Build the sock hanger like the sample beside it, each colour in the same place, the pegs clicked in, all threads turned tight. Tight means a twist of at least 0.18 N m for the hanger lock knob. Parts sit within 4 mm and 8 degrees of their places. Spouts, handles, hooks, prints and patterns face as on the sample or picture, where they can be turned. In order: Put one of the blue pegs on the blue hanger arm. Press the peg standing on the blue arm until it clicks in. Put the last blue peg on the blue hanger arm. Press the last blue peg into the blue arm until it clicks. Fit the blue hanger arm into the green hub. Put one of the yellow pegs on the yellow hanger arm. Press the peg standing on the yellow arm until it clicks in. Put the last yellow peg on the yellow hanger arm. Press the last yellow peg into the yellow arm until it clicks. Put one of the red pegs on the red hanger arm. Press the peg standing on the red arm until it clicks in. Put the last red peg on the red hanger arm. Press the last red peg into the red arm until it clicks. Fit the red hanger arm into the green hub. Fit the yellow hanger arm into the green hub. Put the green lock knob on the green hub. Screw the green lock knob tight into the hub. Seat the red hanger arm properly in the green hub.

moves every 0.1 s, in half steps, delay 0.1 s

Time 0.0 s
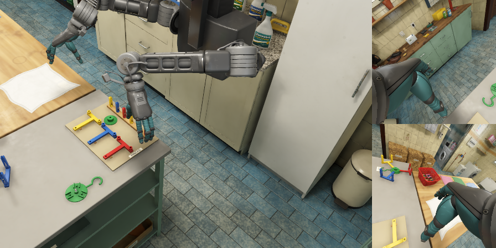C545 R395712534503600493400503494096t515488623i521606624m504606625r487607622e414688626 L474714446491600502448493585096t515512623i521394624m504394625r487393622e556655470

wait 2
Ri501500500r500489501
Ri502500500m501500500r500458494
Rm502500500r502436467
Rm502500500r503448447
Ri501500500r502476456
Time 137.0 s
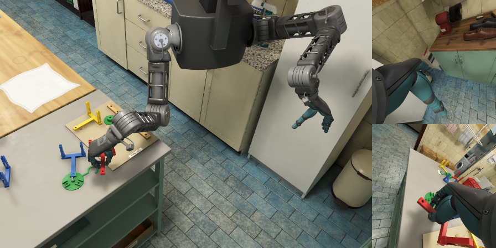C545 R440758441499600502404499472011t516533624i524559625m505558625r490543556e489765516 L629711455493600493400493497096t515512623i521394624m504394625r487393622e649652538

R473512492502462499500
R473510492502464499500
R473510492500464500500
R473512492500462500500e459508517
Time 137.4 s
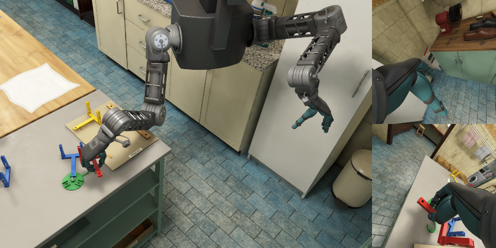C545 R434761440498600504415500447011t516533624i524559625m505558625r490543556e484767518 L629711455493600493400493497096t515512623i521394624m504394625r487393622e649652538

R474512493503462501500e441506524
R471510492503464501500e442502521
R473510492500464500500t499517494
R475512491500462500500
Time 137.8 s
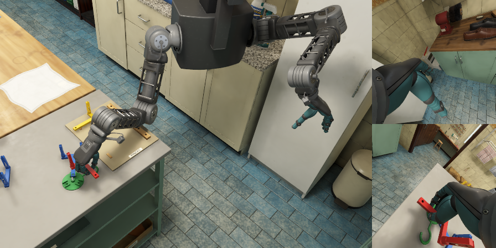C545 R428763437495600504436500423011t516533624i524559625m505558625r490543556e471768523 L629711456493600493400493497096t515512623i521394624m504394625r487393622e649652538

R475512493500462500500
R471510492500464500500
R471510492501464502500
R473510492501462502500
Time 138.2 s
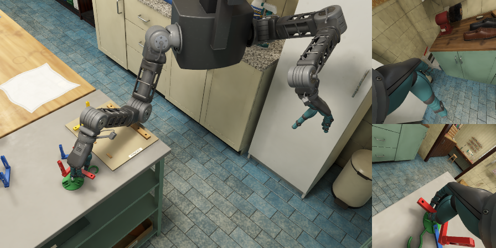C545 R423765436493600504457500410011t515533624i524559625m505558625r490543556e466767524 L629711455493600493400493497096t515512623i521394624m504394625r487393622e649652538

R475512493501462502500
R474510493500464500500
R474510493500464500500
R473510492499462503500
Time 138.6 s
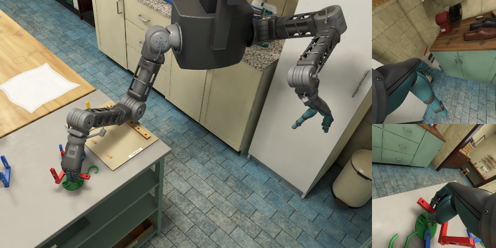C545 R417767434491600502483501401011t515533624i524559625m505558625r490543556e459765525 L629711455493600493400493497096t515512623i521394624m504394625r487393622e649652538

R473510492499462503500
R474510493498464501500
R474510493498464501500
R475510493499462503500
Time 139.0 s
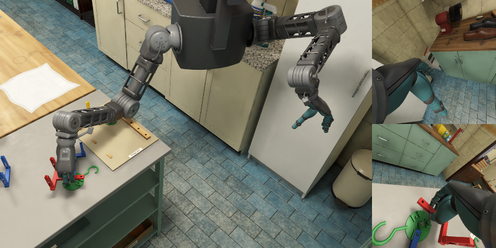C545 R411770432489599499511500401011t515533624i524559625m505558625r490543556e452761525 L629711455493600493400493497096t515512623i521394624m504394625r487393622e649652538

R475510493499462503500
R474510493498464501500
R474510493498464501500
R473510492499462503500
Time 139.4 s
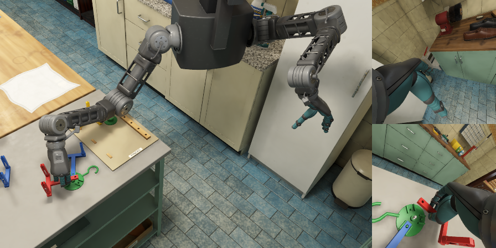C545 R406772431487599495538501407011t515533624i524559625m505558625r490543556e445756523 L629711455493600493400493497096t515512623i521394624m504394625r487393622e649652538

R475512491499462503500
R474514493498464501500
R479518496498470501500
R485524495498478501500
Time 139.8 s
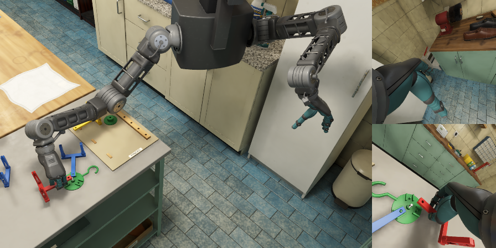C545 R400775429488599491562501421011t515533624i524559625m505558625r490543556e439748520 L629711455493600493400493497096t515512623i521394624m504394625r487393622e649652538

R493522499500488500500
hold
R500502500
hold
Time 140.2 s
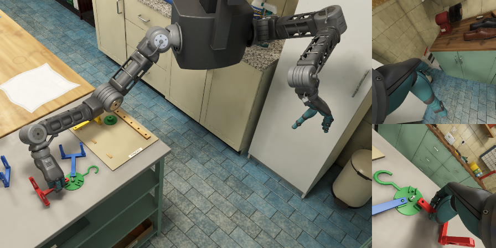C545 R398779428488599490570501428011t515533624i524559625m505558625r490543556e437745518 L629711455493600493400493497096t515512623i521394624m504394625r487393622e649652538

hold
hold
R500506500494504507500
R501510502489506511500
R502510506
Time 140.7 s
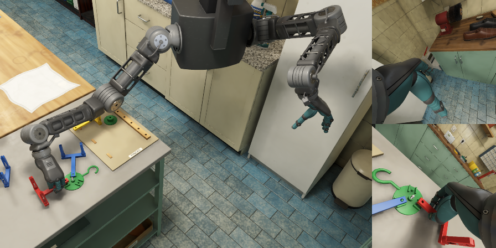C545 R398779428485598487568501427011t515533624i524559625m505558625r490543556e437746519 L629711455493600493400493497096t515512623i521394624m504394625r487393622e649652538

hold
hold
R499498498
hold
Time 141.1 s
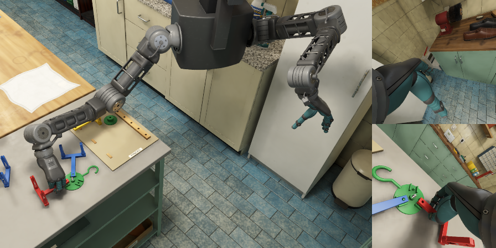C545 R398780428483598486568501426011t515533624i524559625m505558625r490543556e438749521 L629711455493600493400493497096t515512623i521394624m504394625r487393622e649652538

R502500499499502498500
R499500498
R499500498
hold
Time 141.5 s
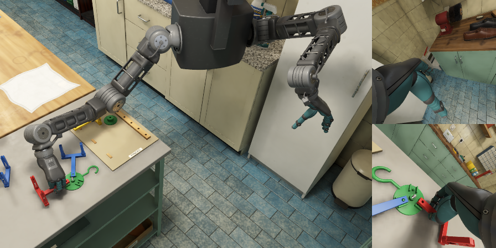C545 R398780428484598485567500426011t515533624i524559625m505558625r490543556e439749521 L629711455493600493400493497096t515512623i521394624m504394625r487393622e649652538

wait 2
R501502502
R501508502
R500512500t501517495i498493498m500490495
R500512500
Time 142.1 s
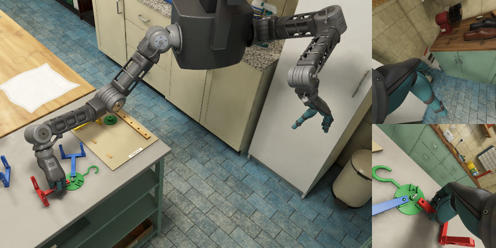C545 R398782428484598486567500426011t515533624i524559625m505558625r490543556e439750521 L629711456493600493400493497096t515512623i521394624m504394625r487393622e649652538

R500512500
R500508500
hold
hold
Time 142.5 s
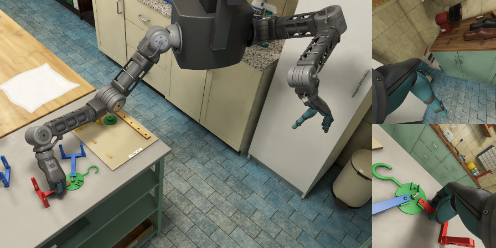C545 R398783428484598485567500426011t515532624i523559625m506558625r490543556e439750521 L629711455493600493400493497096t515512623i521394624m504394625r487393622e649652538

Rt500509498i500497499m500495498
Rt500501500i500500501m500499500
Rt500498500i500502500m500502500
Rt500496500i500505500m500504500
Rt500491500i500512500m500512500r500499502
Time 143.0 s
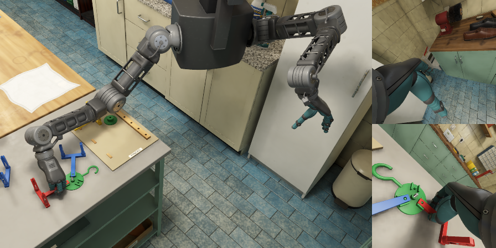C545 R398783428484598485567500426016t515529625i523560625m506560625r490543556e439750521 L629711455493600493400493497096t515512623i521394624m504394625r487393622e649652538

Rt500489499i500516500m500513500r500498506
Rt500493499i501517500r500497507
Rt500498499i501514500m500504500r500498506
Rr500499504
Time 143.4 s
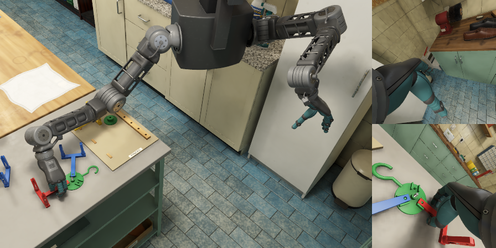C545 R398783428484598485567500426038t515520624i523574624m506572625r490540562e439750521 L629711455493600493400493497096t515512623i521394624m504394625r487393622e649652538

Ri501505501r500500503
Ri501502501
R500500500i501501501
R502490499t500498500i500502501m500502500
R502472499
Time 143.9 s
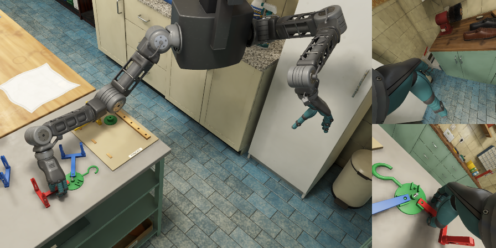C545 R398783428484598485567500426040t515521624i524578625m506573625r490540566e439750521 L629711455493600493400493497096t515512623i521394624m504394625r487393622e649652538

R500448504i500497500
R497434514502500499500i500495500
R500434532i500495500
R505442554503498497500e497512520
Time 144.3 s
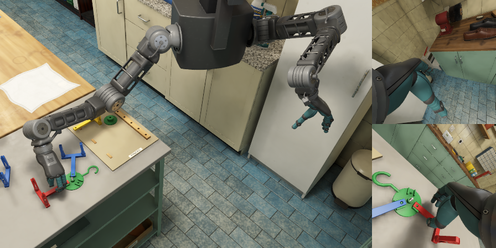C545 R398771431484598486567500426041t515519624i524576625m506574625r490540566e437749522 L629711455493600493400493497096t515512623i521394624m504394625r487393622e649652538

R509454574505498496500
R509464585504498494500
R507470592506498493500e485522564
R508476598506500493500e469514588
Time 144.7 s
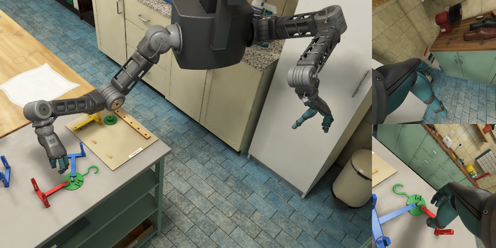C545 R400763444487598488568500427041t515519624i524575626m506574625r490540566e437753528 L629711455493600493400493497096t515512623i521394624m504394625r487393622e649652538

R507480603507500495500e466506602
R509486607506498493500e470500607
R511488608506498493500e473494610
R510488610506498493500e479488614
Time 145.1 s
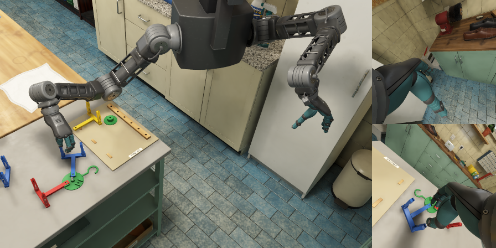C545 R402759466490599491569500428041t515519624i524575626m506574625r490540566e431755549 L629711455493600493400493497096t515512623i521394624m504394625r487393622e649652538

R510490610506498493500e484482614
R509490608506498493500e491474616
R511492606506498493500e495464614
R510494599506498493500e501460610
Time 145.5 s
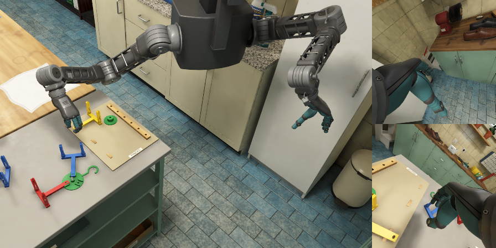C545 R406757489494600495570501429041t515519624i524575626m506574625r490540566e428751573 L629711455493600493400493497096t515512623i521394624m504394625r487393622e649652538

R509498591504498494500e510466595
R510502582505498496500e519470583
R507512566e524484559
R505520545503500497500e523500536
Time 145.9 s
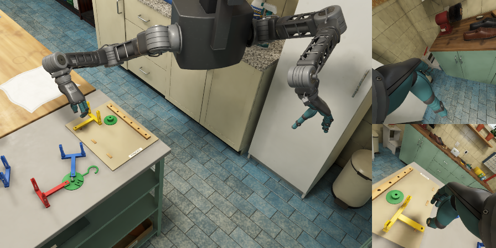C545 R408756509498600499572501430041t515519624i524575626m506574625r490540566e430744594 L629711456493600493400493497096t515512623i521394624m504394625r487393622e649652538

R503520524e516506517
hold
hold
hold
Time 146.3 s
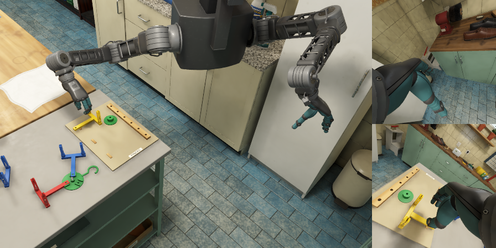C545 R409760516500600500572500430041t515519624i524575626m506574625r490540566e434744599 L629711456493600493400493497096t515512623i521394624m504394625r487393622e649652538

hold
R503520501
R503540501499500498500
R503556501
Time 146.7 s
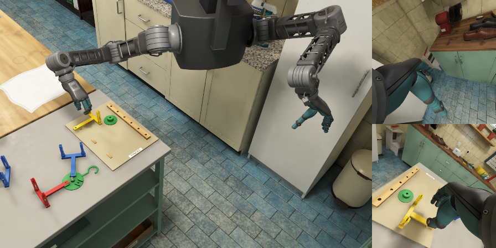C545 R409762516500600500572500430041t515519624i524575626m506574625r490540566e435745600 L629711455493600493400493497096t515512623i521394624m504394625r487393622e649652538

R503566501
R503570501500498500500
R503566501t500504501i500494500m500495500
R500550500
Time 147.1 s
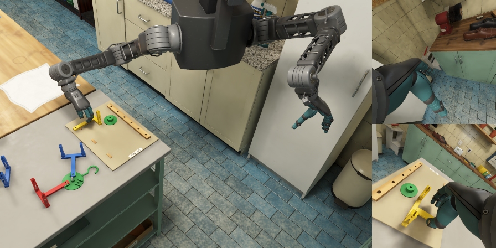C545 R410775516501600500572500431041t515519624i524575626m506574625r490540566e439748601 L629711455493600493400493497096t515512623i521394624m504394625r487393622e649652538

R500532500i500494500m500495500
R500516500t500505500i500494500m500495500
Rt500505500i500494500m500495500
Rt500506500i500494500m500495500
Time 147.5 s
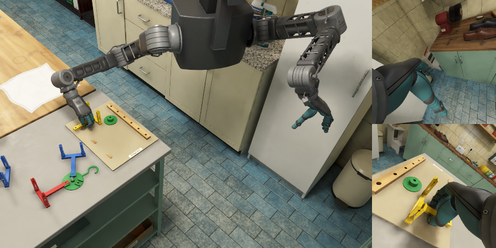C545 R410782516500600500572500431028t515524625i524566626m506568625r490540566e441750601 L629711455493600493400493497096t515512623i521394624m504394625r487393622e649652538

Rt500506500i500494500m500495500
Rt500506500i500494500m500495500
Rt500506500i500494500m500495500
Rt500506500i500494500m500495500
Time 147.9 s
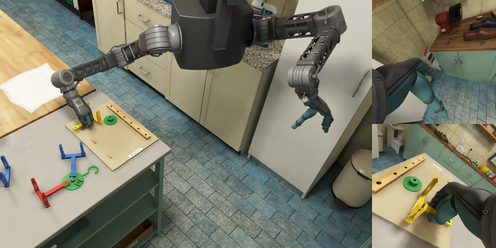C545 R409782516500600500572500431017t515530625i524560626m506562625r490540566e441750601 L629711455493600493400493497096t515512623i521394624m504394625r487393622e649652538

Rt500502499i500499499m500495500
Rt500504499i499497499m500499500
Rt501511497i498494498m500498498
R500498500t502518495i498490497m500495497r500500497
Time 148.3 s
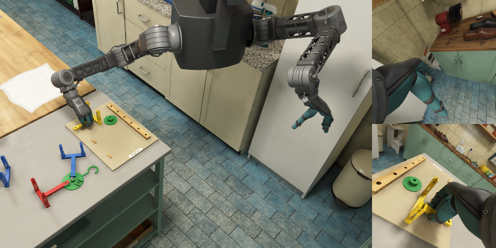C545 R410782516500600500572500431014t515530625i524558626m506558626r490540566e441750601 L629711455493600493400493497096t515512623i521394624m504394625r487393622e649652538

R500480500t502522493i498488496m500492496
R500460496500502500500r500500497
R502442484500506500500r500500497
R505432470500512500500
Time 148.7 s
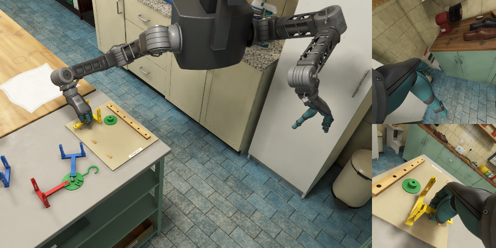C545 R410778516500600500572500430011t514532625i525557626m507559625r490540563e440749601 L629711456493600493400493497096t515512623i521394624m504394625r487393622e649652538

R510436451500518500500r500500497
R514448434500524500500
R520460421501530502500t503520493r500501497
R520472412501536502500
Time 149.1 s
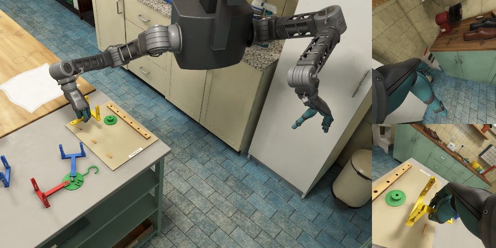C545 R412764504500600500560500420011t514532625i525557626m507559625r490540559e433748593 L629711455493600493400493497096t515512623i521394624m504394625r487393622e649652538

R523482407500538500500
R523488407498536501500t504520493r500501498
R520494412498534501500
R518498422500532500500e479492459
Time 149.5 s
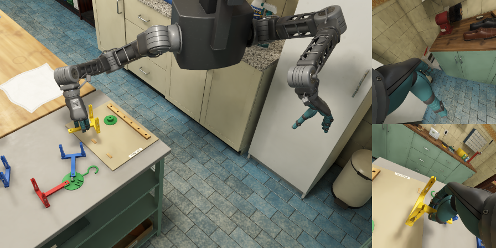C545 R417760484500600500537500407011t515532625i525557626m507559625r490542557e428748583 L629711455493600493400493497096t515512623i521394624m504394625r487393622e649652538

R515500440500524500500r500501499
R510502455499518503500
R511504457499518503500
R514504449500520500500
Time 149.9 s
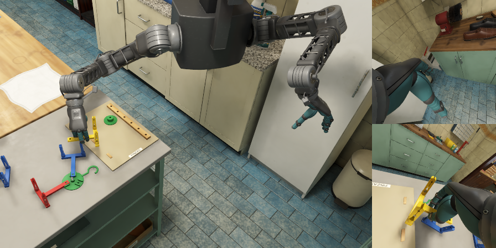C545 R420760473500600500522500402011t515532625i525557626m507559625r490543556e425747578 L629711455493600493400493497096t515512623i521394624m504394625r487393622e649652538

R516506429500528500500
R520508412498534501500
R523512407499536503500
R523518409501538502500
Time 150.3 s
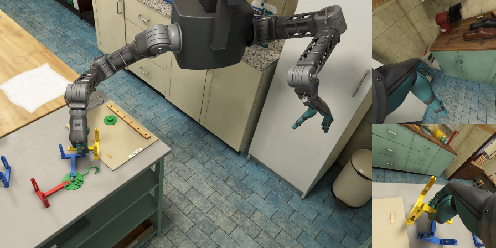C545 R424762456500600500499500400011t515532625i525557626m507559625r490543555e421745563 L629711455493600493400493497096t515512623i521394624m504394625r487393622e649652538

R522526411498536501500
R520532416498532501500e492480428
R517544430498528501500
R513554447498522501500
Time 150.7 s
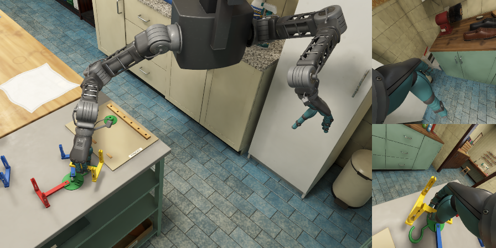C545 R429768438500600500474500404011t515532625i525557626m507559625r490543555e420741547 L629711455493600493400493497096t515512623i521394624m504394625r487393622e649652538

R511554469500512500500
R506544489
R501526497
hold
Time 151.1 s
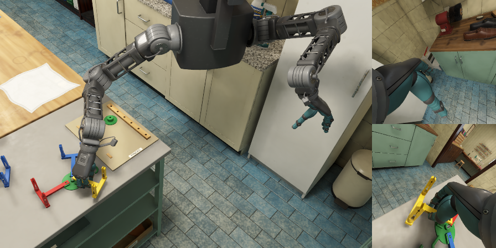C545 R430777432500600500466500406011t515532625i525557626m507559625r490543555e421742544 L629711455493600493400493497096t515512623i521394624m504394625r487393622e649652538

hold
hold
R500504500497506497500
R499508503493510494500
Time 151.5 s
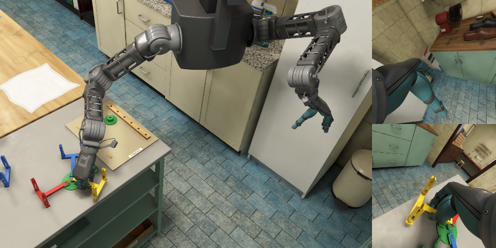C545 R430779432500600500466500406011t515532625i525557626m507559625r490543555e422743544 L629711455493600493400493497096t515512623i521394624m504394625r487393622e649652538

R499510503491510493500
R501510502491508495500t504520494m499491496
hold
R500502500499502498500
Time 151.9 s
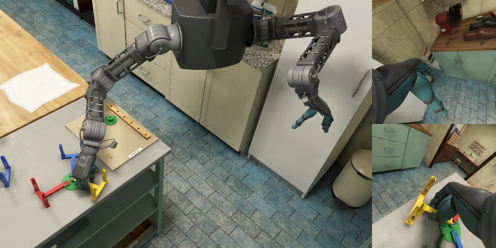C545 R430780432504600494460497409011t515532625i525557626m507559625r490543555e424746547 L629711456493600493400493497096t515512623i521394624m504394625r487393622e649652538

hold
R500500500
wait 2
R502500499
hold
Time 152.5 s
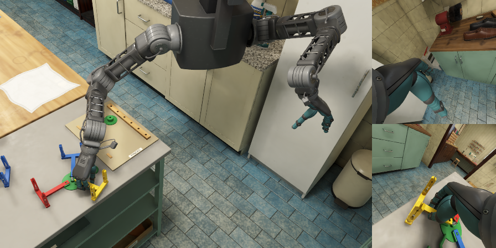C545 R430781432505600494459497409011t515532625i525557626m506558625r490543555e424747547 L629711455493600493400493497096t515512623i521394624m504394625r487393622e649652538

R502500499
hold
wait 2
R497500499501496497500
R497500499503492497500
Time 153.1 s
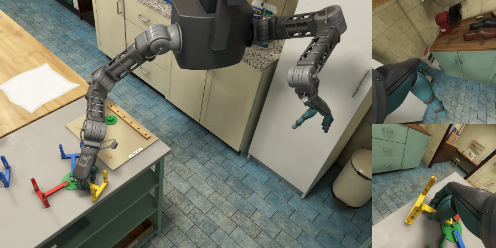C545 R431781432505600494459497409011t515532625i525557626m506558625r490543555e424747547 L629711455493600493400493497096t515512623i521394624m504394625r487393622e649652538

hold
hold
hold
hold
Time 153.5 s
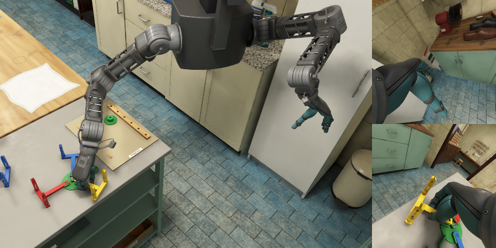C545 R430781432507600495462498407011t515532625i525557626m506558625r490543555e423746546 L629711455493600493400493497096t515512623i521394624m504394625r487393622e649652538

hold
R498500501
R498502501
hold
hold
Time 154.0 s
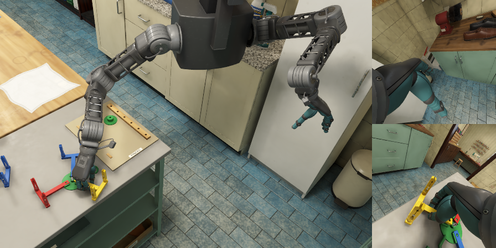C545 R430781432507600495462498407011t515532625i525557626m506558625r490543555e423746546 L629711455493600493400493497096t515512623i521394624m504394625r487393622e649652538

hold
R501500502
hold
R500506500
R502510499
R502512499
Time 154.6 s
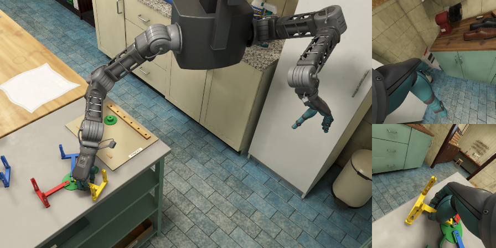C545 R430782432507600496462498407011t515532625i525557626m506558625r490543555e424746547 L629711455493600493400493497096t515512623i521394624m504394625r487393622e649652538

R500512500
R500508500
hold
hold
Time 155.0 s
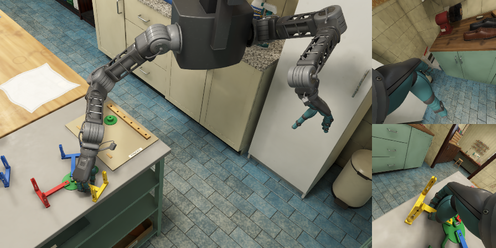C545 R430784432507600495462498407011t515532625i525557626m506558625r490543555e424747547 L629711455493600493400493497096t515512623i521394624m504394625r487393622e649652538

Rt502510497i498494498m500496498
Rt500499500i500499500m500499500
R500500500502500499500t500498500i500502500m500502500
Rt500496500i500504500m500504500
Rt500492499i500513499m500511500r500499503
Rt500488499i500518498m500514500r500498506
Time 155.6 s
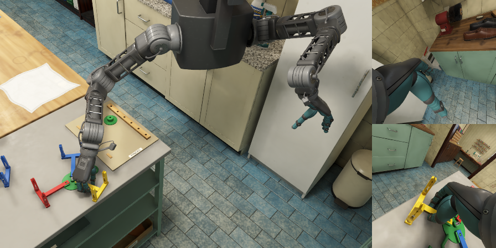C545 R430784432507600496462499407017t515529625i524560626m506561625r490543555e424747546 L629711455493600493400493497096t515512623i521394624m504394625r487393622e649652538

Rt500493499i500517498m500509500r500498508
Ri499506500m500506501
Rt500501500i499498501m500502500r500499504
Rm500501500r500500503
